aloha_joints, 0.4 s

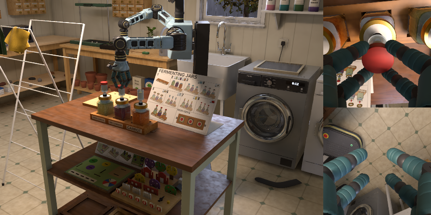R joints -49 132 44 103 -66 72 -72, 475 -251 231, 0 0 -100, 39 -92 0, 22, tips 19 -19 131, 19 19 131, -19 19 131, -19 -19 131. L joints 72 101 -72 87 -86 90 -49, 340 611 217, 0 -1 -100, 82 -58 0, 17, tips 20 17 129, 19 -17 130, -19 -12 130, -19 14 130. Torso joints 751. Base. Camera 25 2218 678, 6 -94 -34, -100 -7 1
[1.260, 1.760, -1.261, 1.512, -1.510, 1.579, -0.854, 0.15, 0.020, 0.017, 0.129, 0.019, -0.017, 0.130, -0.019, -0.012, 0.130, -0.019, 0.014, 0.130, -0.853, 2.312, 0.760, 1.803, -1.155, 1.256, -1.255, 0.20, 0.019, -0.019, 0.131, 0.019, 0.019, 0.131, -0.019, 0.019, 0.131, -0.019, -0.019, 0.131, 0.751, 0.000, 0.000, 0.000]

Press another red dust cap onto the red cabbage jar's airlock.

[1.263, 1.756, -1.247, 1.503, -1.509, 1.596, -0.858, 0.33, 0.019, 0.030, 0.130, 0.019, -0.028, 0.130, -0.019, -0.027, 0.130, -0.019, 0.028, 0.130, -0.857, 2.316, 0.761, 1.800, -1.155, 1.255, -1.255, 0.20, 0.019, -0.020, 0.131, 0.019, 0.019, 0.131, -0.019, 0.019, 0.131, -0.019, -0.019, 0.131, 0.751, 0.000, 0.000, 0.000]
